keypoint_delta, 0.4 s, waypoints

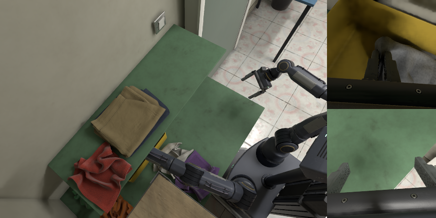R 377 1127 601, -70 71 -13, -19 0 98, 110. L -403 1212 303, -70 69 20, 27 0 96, 8. Base. Camera 2070, -9 91 40, 100 10 0

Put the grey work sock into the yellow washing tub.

R500500500 L494508498503506492507506500 B500500500
